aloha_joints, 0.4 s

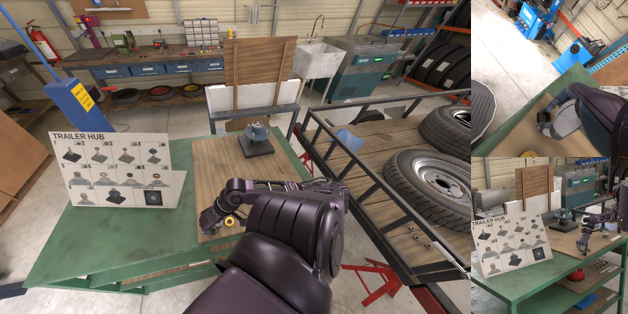R joints -30 49 1 136 58 -61 -28, 265 -184 884, 0 0 -100, 54 84 0, 11, tips 13 21 104, 13 53 104, 6 36 54, -8 34 49, -17 33 45. Torso joints 743. Base. Head -57 47. Camera 92 -70 1464, 37 -57 -73, -84 -55 0
[-0.527, 0.857, 0.018, 2.379, 1.016, -1.061, -0.497, 0.14, 0.013, 0.021, 0.104, 0.013, 0.053, 0.104, 0.006, 0.036, 0.054, -0.008, 0.034, 0.049, -0.017, 0.033, 0.045, 0.743, 0.000, 0.000, 0.000, -0.992, 0.817]

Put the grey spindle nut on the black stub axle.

[-0.536, 0.876, 0.049, 2.406, 1.037, -1.072, -0.476, 0.00, 0.014, 0.035, 0.101, 0.015, 0.041, 0.101, 0.006, 0.037, 0.053, -0.008, 0.035, 0.048, -0.017, 0.034, 0.044, 0.743, 0.000, 0.000, 0.000, -0.992, 0.817]
